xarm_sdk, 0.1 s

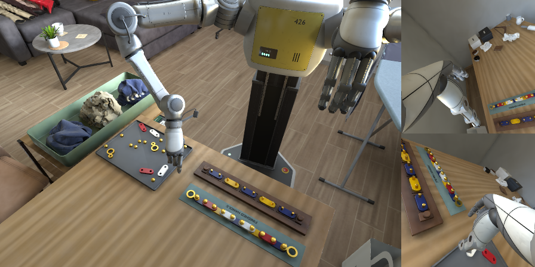R 511 -267 84, -1 0 -100, 93 37 0, 45, tips 12 9 134, 16 93 135, 6 47 80, -10 43 71. L 580 128 582, 0 0 -100, -100 0 0, 104, tips 9 10 133, 25 -112 135, 6 -113 135, -11 -113 131. Base. Camera 1056 45 863, -66 -27 -71, -37 93 -1
right.set_servo_cartesian([511.5, -267.2, 84.2, -179.7, -0.4, 111.9])
right.set_gripper_position(372)
right.move_thumb(11.7, 8.5, 134.0)
right.move_index(16.3, 93.2, 135.5)
right.move_middle(6.4, 47.0, 80.0)
right.move_ring(-10.5, 43.3, 71.2)
left.set_servo_cartesian([580.4, 128.0, 582.4, 179.9, 0.0, -90.0])
left.set_gripper_position(850)
left.move_thumb(8.8, 10.0, 133.1)
left.move_index(24.9, -112.4, 134.9)
left.move_middle(6.5, -112.6, 135.3)
left.move_ring(-11.3, -113.2, 131.3)
base.move(0.0, 0.0, 0.0)

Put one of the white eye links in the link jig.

right.set_servo_cartesian([518.0, -295.0, 81.2, -180.1, 0.0, 102.5])
right.set_gripper_position(373)
right.move_thumb(11.8, 8.1, 133.9)
right.move_index(16.4, 93.3, 135.5)
right.move_middle(6.2, 47.1, 79.5)
right.move_ring(-10.5, 43.3, 71.3)
left.set_servo_cartesian([580.5, 128.0, 582.0, 179.9, 0.0, -90.0])
